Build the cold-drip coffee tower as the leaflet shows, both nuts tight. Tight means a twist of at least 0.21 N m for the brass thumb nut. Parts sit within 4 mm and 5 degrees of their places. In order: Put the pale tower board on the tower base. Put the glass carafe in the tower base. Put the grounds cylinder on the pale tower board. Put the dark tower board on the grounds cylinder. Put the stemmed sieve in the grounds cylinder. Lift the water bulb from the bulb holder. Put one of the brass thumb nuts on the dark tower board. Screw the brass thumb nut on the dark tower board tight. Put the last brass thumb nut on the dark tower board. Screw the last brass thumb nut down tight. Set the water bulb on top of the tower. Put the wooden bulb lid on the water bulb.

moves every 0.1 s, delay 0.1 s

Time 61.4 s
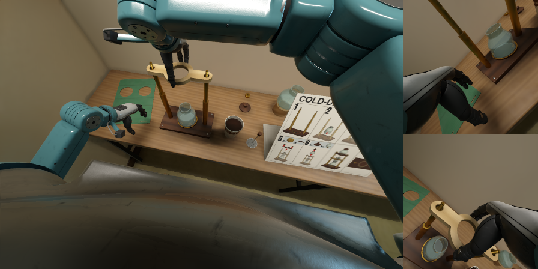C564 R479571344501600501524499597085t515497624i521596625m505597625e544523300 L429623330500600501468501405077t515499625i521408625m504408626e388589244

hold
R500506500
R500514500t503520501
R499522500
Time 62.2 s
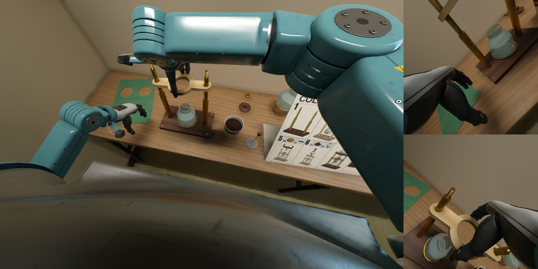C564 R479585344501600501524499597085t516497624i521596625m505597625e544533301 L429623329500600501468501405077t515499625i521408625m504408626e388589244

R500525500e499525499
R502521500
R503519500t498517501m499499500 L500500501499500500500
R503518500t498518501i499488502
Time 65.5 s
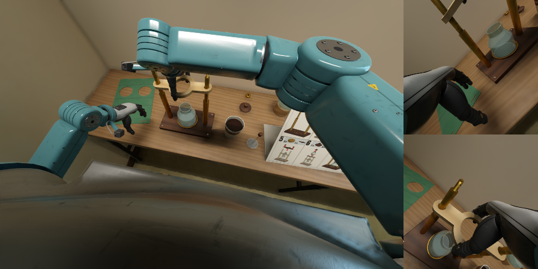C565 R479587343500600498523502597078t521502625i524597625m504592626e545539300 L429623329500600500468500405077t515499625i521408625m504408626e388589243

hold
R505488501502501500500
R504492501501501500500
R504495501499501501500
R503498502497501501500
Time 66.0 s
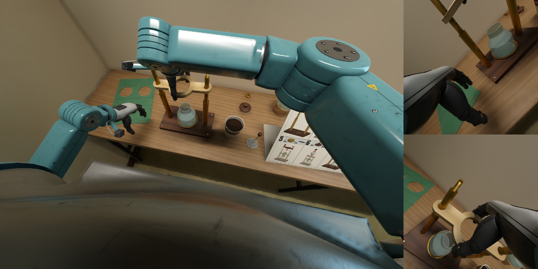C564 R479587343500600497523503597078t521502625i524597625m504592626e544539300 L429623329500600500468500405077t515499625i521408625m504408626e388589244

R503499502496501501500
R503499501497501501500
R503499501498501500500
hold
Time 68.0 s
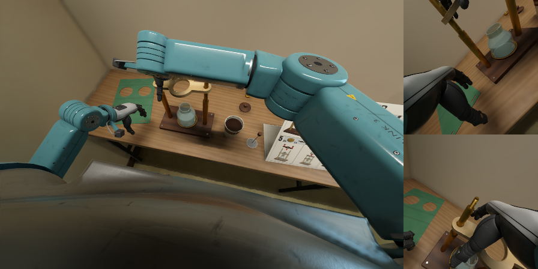C564 R465589348477597505523500597096t515488623i522604625m504606626e541544299 L429623329500600500468500405077t515499625i521408625m504408626e388589244

Rt500507502i499495501m500495500
Ri499495501
Rt500506501i500497500
Rt500504500i500502499m500496500
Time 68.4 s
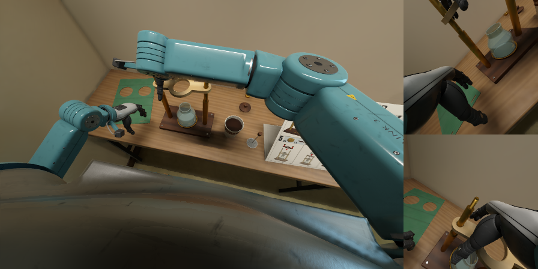C564 R465589348477597505523500597090t515494625i521595627m504601626e541544300 L429623329500600500468500405077t515499625i521408625m504408626e388589244

Rm500496500
Ri500505498m500496500
Ri500509498m500495500
Rt499500499m500495500
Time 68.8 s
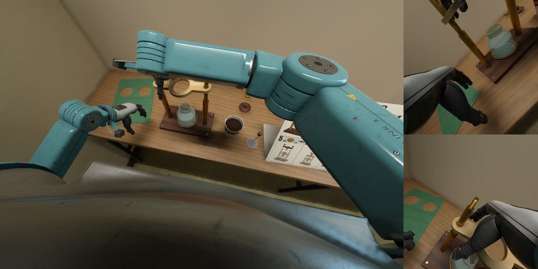C564 R465589348477597505523500597085t516497625i521597627m504596625e541544300 L429623329500600500468500405077t515499625i521408625m504408626e388589244

Rt499503500m500495500
Rt500504500m500495500
Rt500504500m500495500
Rt500503500m500495500
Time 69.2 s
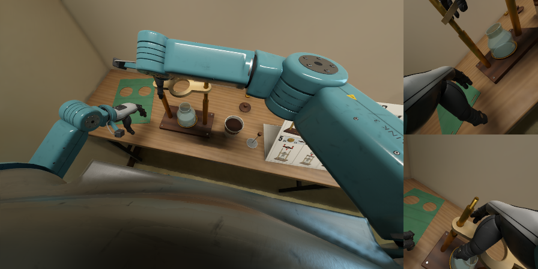C564 R465589348477597505523500597080t515501625i521602625m504590625e541544300 L429623329500600500468500405077t515499625i521408625m504408626e388589244

Rt500503500m500495500
Rt500503500m500495500
Rt500503500m500495500
Rt500503500m500495500
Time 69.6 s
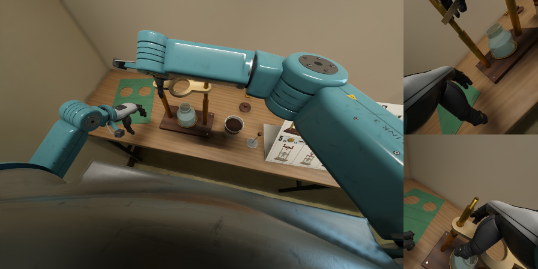C564 R465589348477597505523500597074t515504625i521602625m504584626e541544300 L429623329500600500468500405077t515499625i521408625m504408626e388589244

Rt500503500m500495500
Rt500503500m500495500
Rt500503500m500495500
Rt500503500m500495500
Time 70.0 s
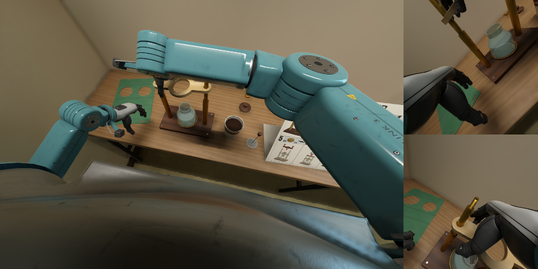C564 R465589348477597505523500597068t515507625i521602625m504578626e541544300 L429623329500600500468500405077t515499625i521408625m504408626e388589244

Rt500503500m500495500
Rt500503500m500495500
Rt500503500m500495500
Rt500503500m500495500
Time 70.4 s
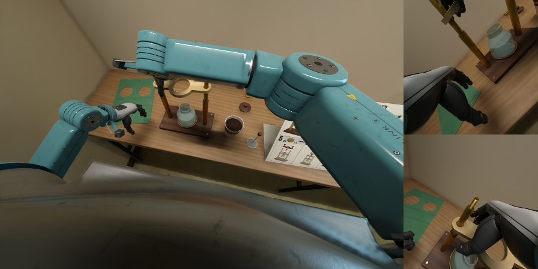C564 R465589348477597505523500597061t515511625i521602625m504571626e541544300 L429623329500600500468500405077t515499625i521408625m504408626e388589244

Rt500503500m500495500
Rt500503500m500494500
Rt500503500m500494500
Rt500503500m500494500
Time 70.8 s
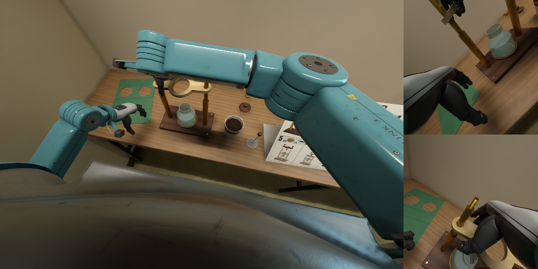C564 R465589348477597505523500597054t515514625i521602625m504564626e541544300 L429623329500600500468500405077t515499625i521408625m504408626e388589244

Rt500503500m500494500
Rt500504500m500494500
Rm500494500
Rt500504500m500499500
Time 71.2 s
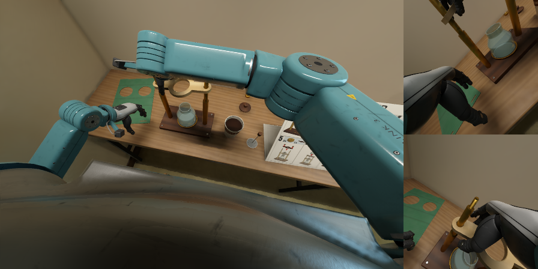C564 R465589348477597505523500597047t515518625i521602625m504558626e541544299 L429623329500600500468500405077t515499625i521408625m504408626e388589244

Rt500504499m500500499
Rt500504500
Rt500504500
hold
Rt500499500
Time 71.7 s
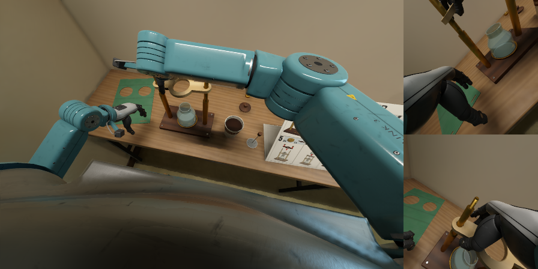C564 R465589348477597505523500597043t515523625i521602625m504558625e541544300 L429623329500600500468500405077t515499625i521408625m504408626e388589244

Rt501510498i500494502m500496499
Rt502522493i500485503m500492496
Rt503531489i500479503m500489495
Rt503528490
Rt497493503i501508499m501492494
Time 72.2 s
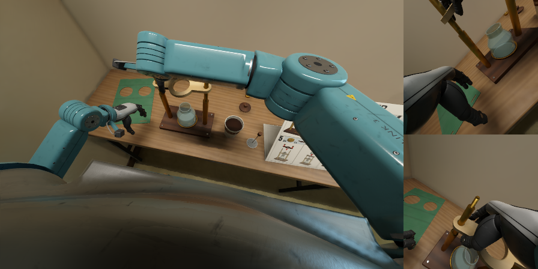C564 R464589347477597505522501597011t517539620i521581629m504550622e541544300 L429623329500600500468500405077t515499625i521408625m504408626e388589244

Rt498495505i501508500m501488492
Rt499507502i501487500m501487490
Rt499509501i501483500m500488489
Rt499512499i501483499m500489489
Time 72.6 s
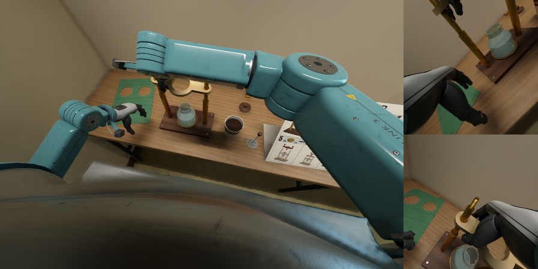C564 R465589348477597505522500597012t514532625i522577629m505541615e541544299 L429623329500600500468500405077t515499625i521408625m504408626e388589244

Rt501519496i500486498m500489489
Ri499486497m500490489
Ri499486496m501490490
Rt501521495i498484495m501491491
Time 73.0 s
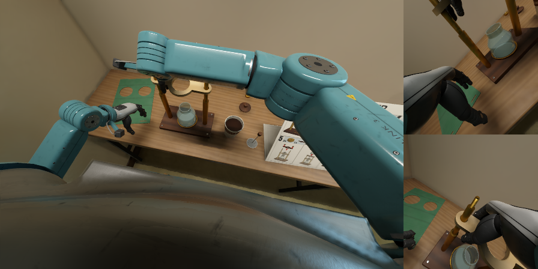C564 R465589348476597504522501597005t514530627i522561627m505539609e541544299 L429623329500600500468500405077t515499625i521408625m504408626e388589244

hold
Ri499489496
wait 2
R501499500498500500500
R500500500495500500500
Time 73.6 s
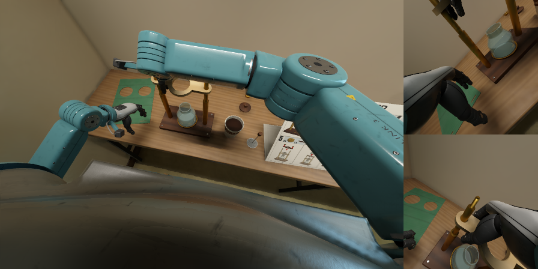C564 R465589348476597503522503597003t513530627i521558626m505538608e541544299 L429623329500600500468500405077t515499625i521408625m504408626e388589244

R500501499493500499500m501492493e495494500
R500501499492500499500
R500501500492500500500e495491500
R500500500494500500500
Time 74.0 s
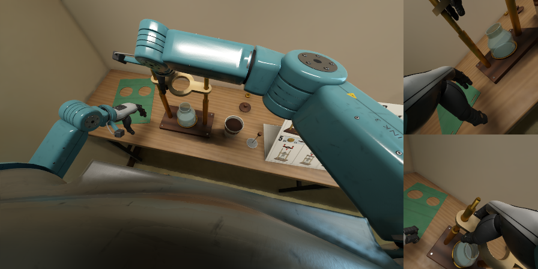C564 R464590347476597492522514597002t514530627i521557625m506537607e539542299 L429623329500600500468500405077t515499625i521408625m504408626e388589244

R500500500 L500500500
hold
hold
R500500500499500500500
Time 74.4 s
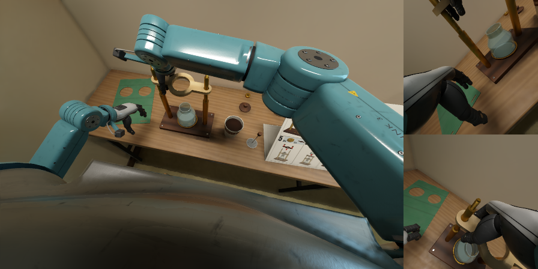C564 R464590347476597490522516596002t514531627i521557625m506537607e539542299 L429623329500600500468500405077t515499625i521408625m504408626e388589244

R500500500497501500500
R500501500496501501500
R500502500496500501500
R500503500496500501500
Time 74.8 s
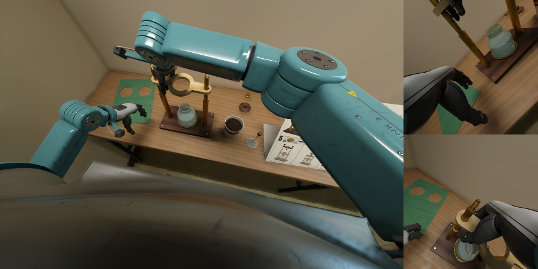C564 R464590346475596485522520595002t514531627i521557625m506537607e538542299 L429623329500600500468500405077t515499625i521408625m504408626e388589244

R500505501
R500506501
R500506501
R500506501
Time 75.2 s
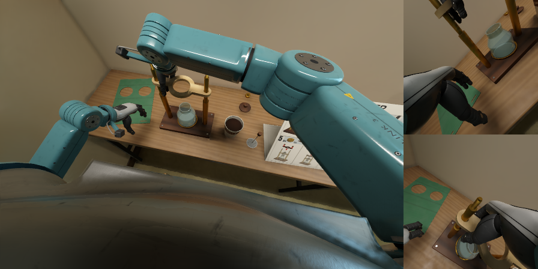C564 R464592346475595484522522595001t514531627i521556625m506536607e538543299 L429623330500600500468500405077t515499625i521408625m504408626e388589244

R500506501
R500506501
R500506501
R500506501
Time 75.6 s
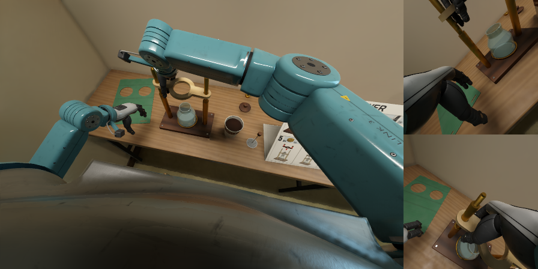C564 R464595346475595484522522595001t514531627i521556625m506536607e538544299 L429623330500600500468500405077t515499625i521408625m504408626e388589244

R500506501
R500506501
R500506501
R500506501
